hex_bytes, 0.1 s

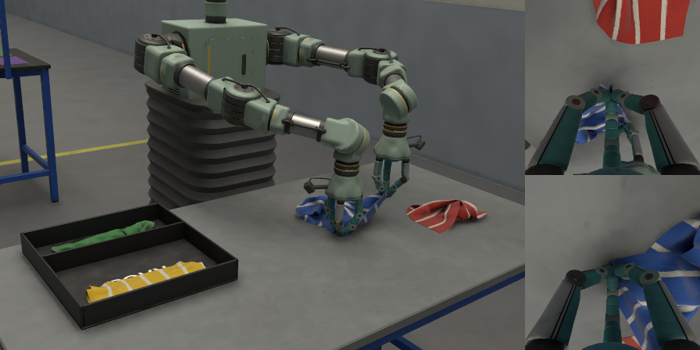R 220 639 1389, 0 100 0, 34 0 94, 2, tips 0 -8 147, 8 6 146, -9 5 147. L 348 570 1497, 0 100 0, 83 0 -55, 1, tips 0 7 146, 7 -6 146, -6 -5 147. Base. Camera 655, 1 34 94, 100 -4 0

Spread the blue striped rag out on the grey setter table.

8067FB7C0800800800CA28008008008008008008008008008027FF7F0800800800C9D800800800800800800800800800800800800
